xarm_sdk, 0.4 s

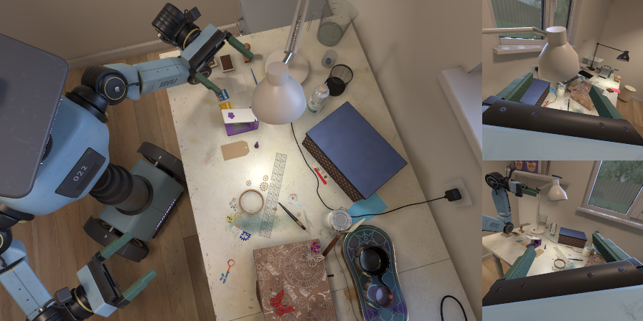R 383 -79 374, 30 95 -7, 87 -25 42, 110. L 346 400 423, 98 -16 -7, -16 -98 -7, 110. Camera 573 52 1099, -14 23 -96, 86 51 0
right.set_servo_cartesian([382.9, -79.1, 373.8, 99.3, -64.7, 154.0])
right.set_gripper_position(850)
left.set_servo_cartesian([345.6, 400.3, 422.9, -133.5, -84.3, -55.8])
left.set_gripper_position(850)

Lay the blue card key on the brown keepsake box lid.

right.set_servo_cartesian([383.8, -78.6, 330.9, 99.4, -64.8, 153.9])
left.set_servo_cartesian([346.5, 400.7, 379.6, -134.4, -84.3, -55.0])
